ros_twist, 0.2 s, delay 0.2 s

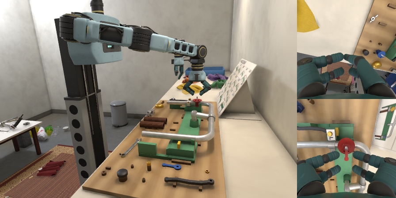R 545 52 112, 0 1 -100, 100 -1 0, 25, tips 19 -21 109, 19 20 109, -19 20 109, -19 -21 109. L 406 361 162, 0 0 -100, 25 -97 0, 0, tips 1 0 132, 19 -13 105, -19 -13 105, -19 13 105. Base. Camera 596 -900 364, -30 92 -26, 95 30 -6

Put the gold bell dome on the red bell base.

right_twist: {linear: {x: -0.001, y: 0.003, z: 0.003}, angular: {x: 0.00, y: 0.00, z: 0.00}}
right_gripper: {position: 0.025}
right_thumb: {thumb_x: 0.000, thumb_y: 0.000, thumb_z: 0.000}
right_index: {index_x: 0.000, index_y: 0.000, index_z: 0.000}
right_middle: {middle_x: 0.000, middle_y: 0.000, middle_z: 0.000}
right_ring: {ring_x: 0.000, ring_y: 0.000, ring_z: 0.000}
left_twist: {linear: {x: 0.000, y: 0.000, z: 0.000}, angular: {x: 0.00, y: 0.00, z: 0.00}}
left_gripper: {position: 0.000}
left_thumb: {thumb_x: 0.000, thumb_y: 0.000, thumb_z: 0.000}
left_index: {index_x: 0.000, index_y: 0.000, index_z: 0.000}
left_middle: {middle_x: 0.000, middle_y: 0.000, middle_z: 0.000}
left_ring: {ring_x: 0.000, ring_y: 0.000, ring_z: 0.000}
cmd_vel: {linear: {x: 0.000, y: 0.000}, angular: {z: 0.00}}
